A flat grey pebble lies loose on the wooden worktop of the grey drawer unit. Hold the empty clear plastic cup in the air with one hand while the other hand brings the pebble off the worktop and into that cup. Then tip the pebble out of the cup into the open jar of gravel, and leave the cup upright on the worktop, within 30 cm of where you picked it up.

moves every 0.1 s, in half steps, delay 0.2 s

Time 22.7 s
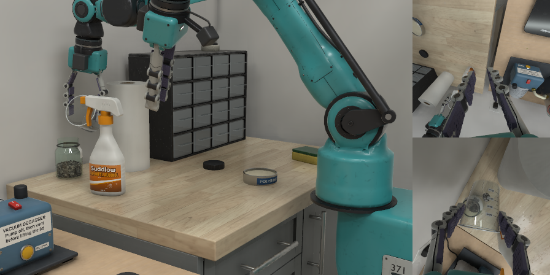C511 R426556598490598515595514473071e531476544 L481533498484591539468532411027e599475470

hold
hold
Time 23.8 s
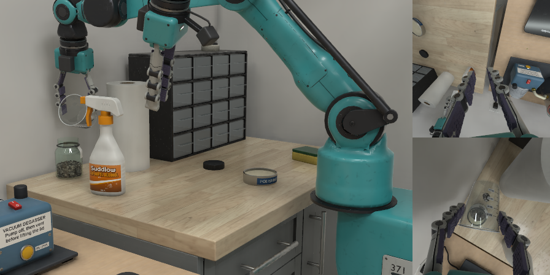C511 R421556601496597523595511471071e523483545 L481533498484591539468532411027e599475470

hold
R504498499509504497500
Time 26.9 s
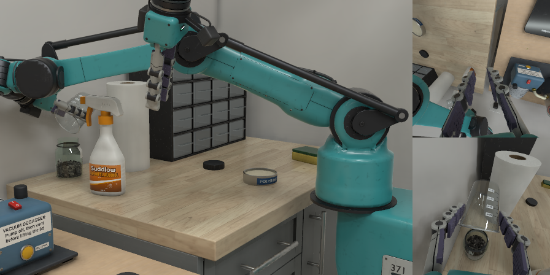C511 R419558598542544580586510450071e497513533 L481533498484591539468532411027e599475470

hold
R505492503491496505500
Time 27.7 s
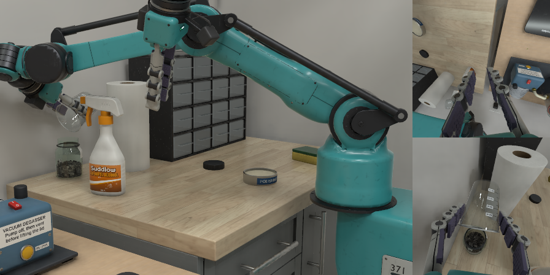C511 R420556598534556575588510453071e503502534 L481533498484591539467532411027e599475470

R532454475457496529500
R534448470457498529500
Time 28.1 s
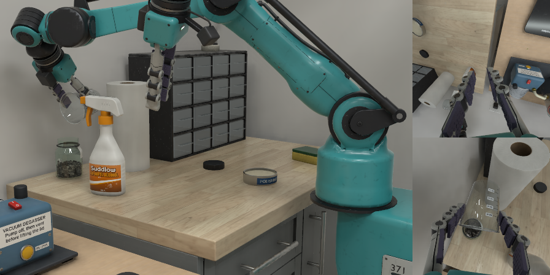C511 R424550596521576561588513454071e515487535 L481533498484591539468532411027e599475470

R538440462459504529500
R540442461458504527500
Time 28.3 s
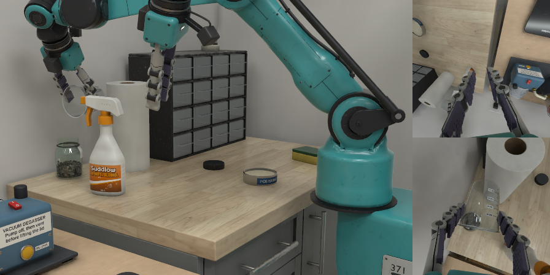C511 R426546593514584552587514453071e521481535 L481533498484591539467532411027e599475470

R540446463458506527500
R544456466456506527500
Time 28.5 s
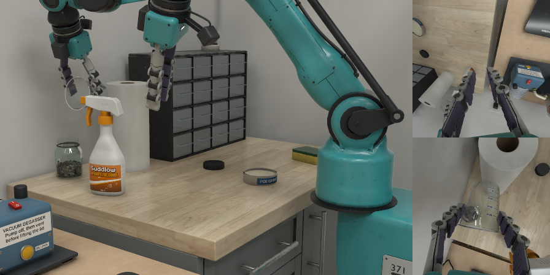C511 R429542590508591541585515450071e528476535 L481533498484591539467532411027e599475470

R545464472457506529500
R549478477457504529500
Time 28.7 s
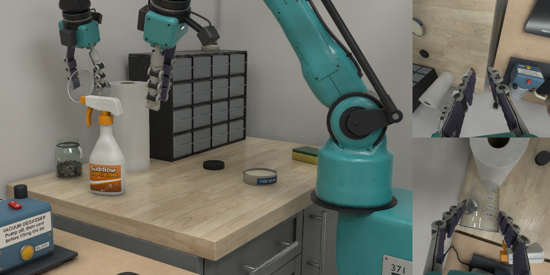C511 R432538587501595531584516447071e534472535 L481533498484591539467532411027e599475470

R552490480459506529500
R557504487459506529500
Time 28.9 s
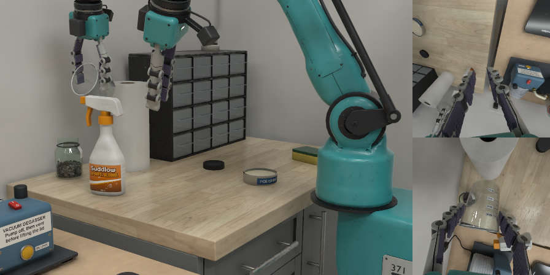C511 R435535584494598519581516444071e540468535 L481533498484591539467532411027e599475470

R561514492458506527500
R563528500456504527500
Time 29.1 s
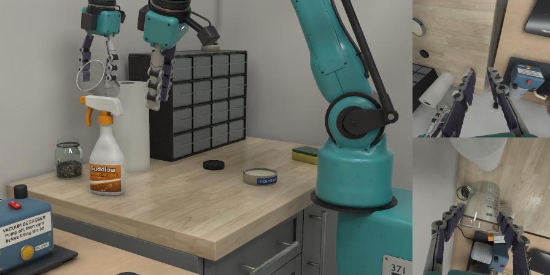C511 R439534582486599508579516441071e547465535 L481533498484591539467532411027e599475470

R565540504456504527500
R569554511456504527500
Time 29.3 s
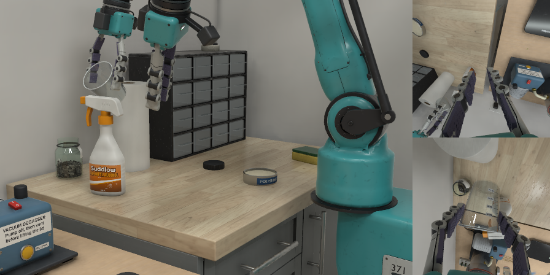C511 R444535581478598497577515438071e553463535 L481533498484591539467532411027e599475470

R571564516458506527500
R574574519458506527500
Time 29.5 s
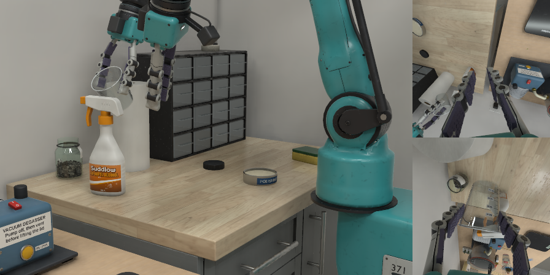C511 R449538581471594485575513435071e557462535 L481533498484591539467532411027e599475470

R575582523458506527500
R576588525460504526500
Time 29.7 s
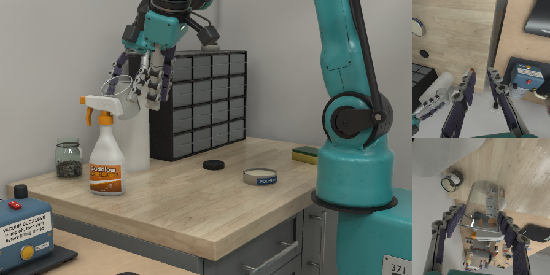C511 R454543582463589475573511433071e560462536 L481533498484591539467532411027e599475470

R576592525460504526500
R572592525464504525500
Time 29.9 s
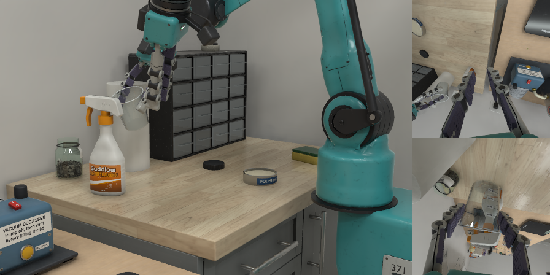C511 R460550584456583465571509430071e561462538 L481533498484591539467532411027e599475470

R566588522467504522500
R557582519472502518500
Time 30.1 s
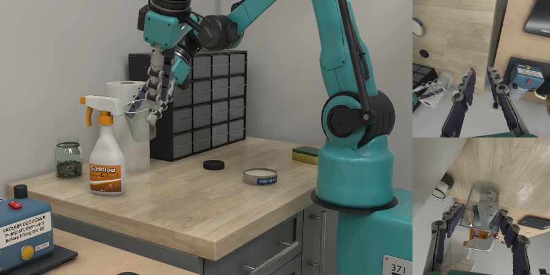C511 R465558586449574457569506428071e559463543 L481533498484591539468532411027e599475470

R547578516477502514500
R533570510484500510500
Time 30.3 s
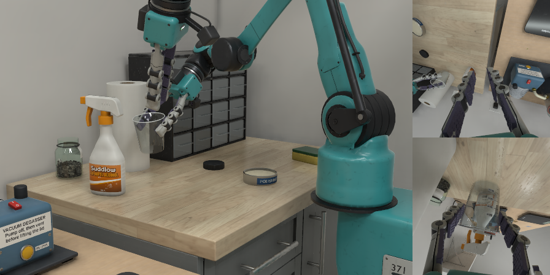C511 R471565588443566451568504427071e557466551 L481533498484591539468532411027e599475470

R522560508
R511548503496500501500
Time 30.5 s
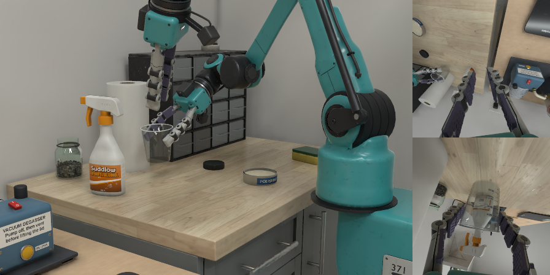C511 R475572589440559447567502426071e555470558 L481533498484591539468532411027e599475470

R507536502
R504522501
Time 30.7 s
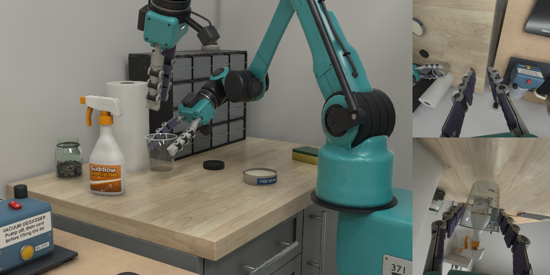C511 R477577590438556445567501426071e553474564 L481533498484591539467532411027e599475470

hold
hold
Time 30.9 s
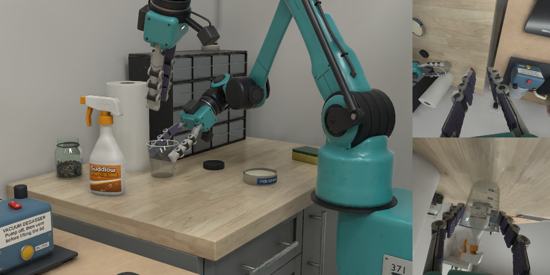C511 R477581590438556445567500426071e552476566 L481533498484591539467532411027e599475470

hold
hold
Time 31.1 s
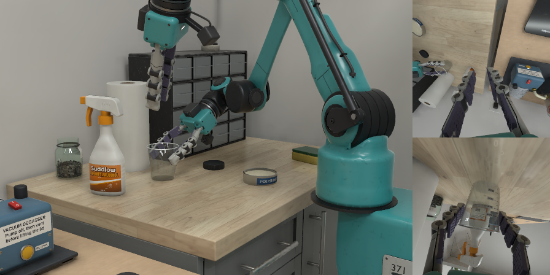C511 R477582590438556445567500426071e552476567 L481533498484591539467532411027e599475470

R502500499500500500533
hold
hold
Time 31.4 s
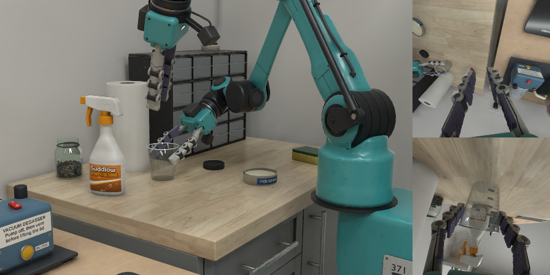C511 R477582590438556445567500426071e551476567 L481533498484591539468532411027e599475470

hold
hold
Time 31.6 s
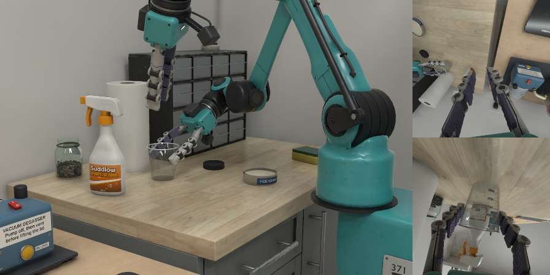C511 R477583590438556445567500426075e551476567 L481533498484591539468532411027e599475470

hold
R506492504
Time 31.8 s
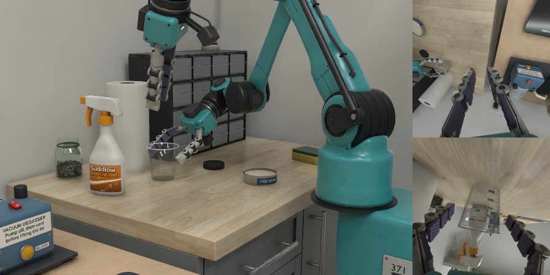C511 R477583590438556445567500426104e551477568 L481533498484591539468532411027e599475470

R522478520
R542458537
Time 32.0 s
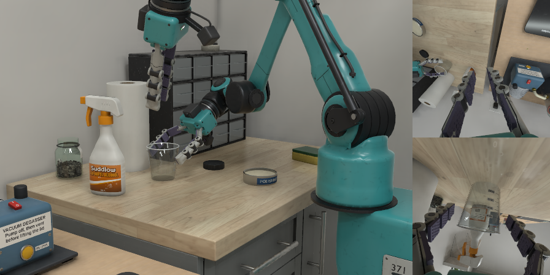C511 R477583590438556445567500426104e551477568 L481533498484591539468532411027e599475470

R562432553
R573412562
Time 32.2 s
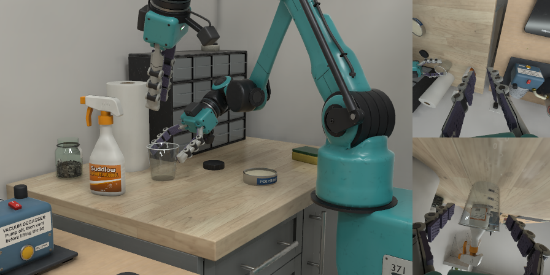C511 R478581592438556445567500426104e552476567 L481533498484591539468532411027e599475470

R571400561
R560398552
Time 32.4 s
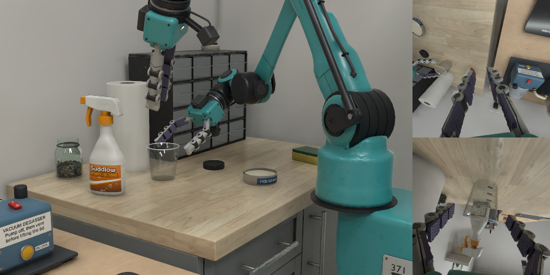C511 R484576596438556445567500426104e555474566 L481533498484591539467532411027e599475470

R544412538
R532430525
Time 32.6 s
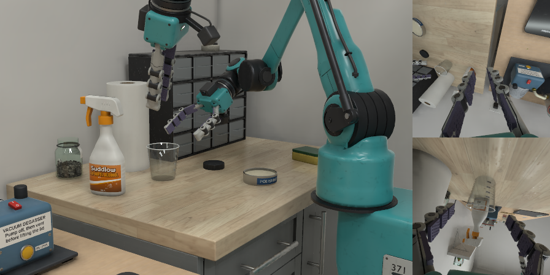C511 R489568601438556445567500426104e560472564 L481533498484591539468532411027e599475470

R520456515
hold
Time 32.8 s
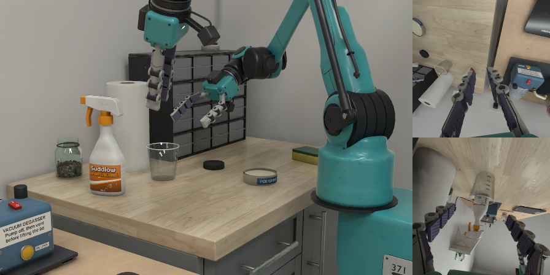C511 R493561604438556445567500426104e563469561 L481533498484591539468532411027e599475470

hold
hold
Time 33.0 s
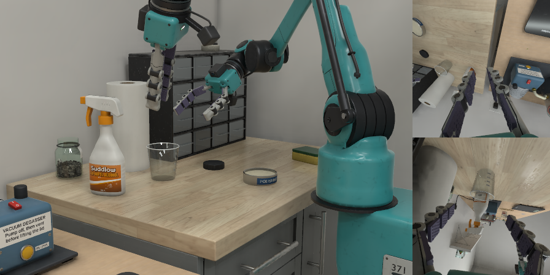C511 R494558605438556445567500426104e564468559 L481533498484591539468532411027e599475470

hold
hold
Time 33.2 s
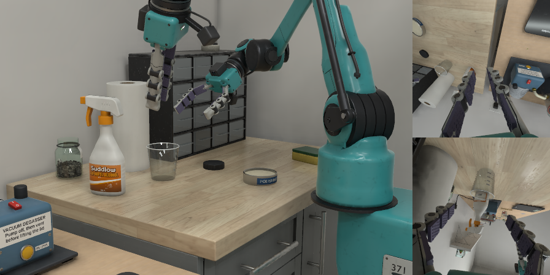C511 R494557606438556445567500426104e565468559 L481533498484591539467532411027e599475470

hold
hold
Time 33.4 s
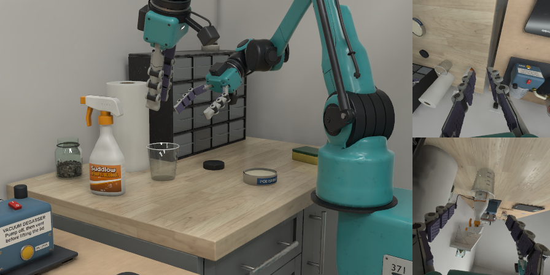C511 R494557606438556445567500426104e565468559 L481533498484591539467532411027e599475470

hold
hold
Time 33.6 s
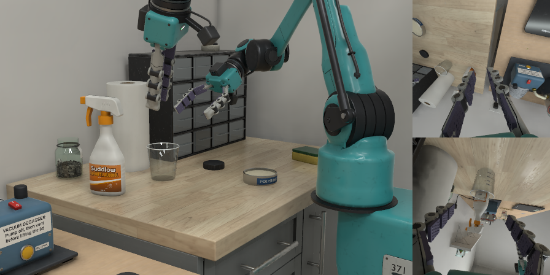C511 R494557606438556445567500426104e565468559 L481533498484591539467532411027e599475470

hold
hold
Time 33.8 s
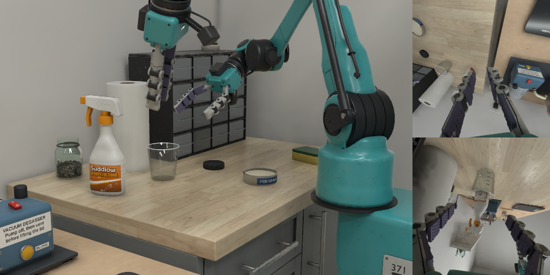C511 R494557606438556445567500426104e565468559 L481533498484591539467532411027e599475470

done
